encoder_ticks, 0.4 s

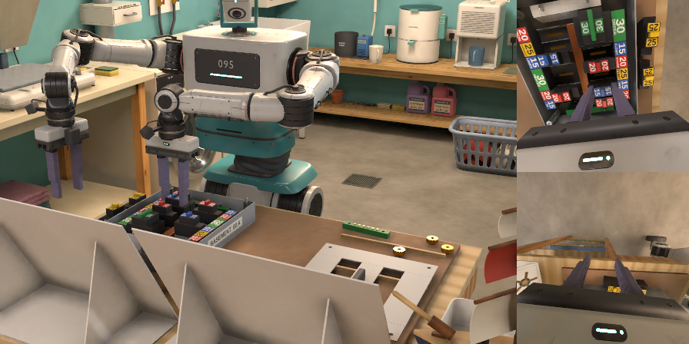R joints 104 27 -111 66 -73 82 -49, 580 -203 114, 0 0 -100, -100 8 0, 58. L joints 86 15 -87 93 -94 92 77, 438 15 75, 0 0 -100, 0 -100 0, 41. Torso joints 343. Base. Camera 1818 979 749, -83 -44 -34, -46 89 -1
3227,2351,788,2803,1216,2981,1493,58,3021,2220,1057,3102,974,3094,2930,41,343,0,0,2048

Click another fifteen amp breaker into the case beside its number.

3224,2346,789,2790,1218,2983,1485,58,3003,2217,1042,3092,958,3076,2924,31,341,0,0,2048
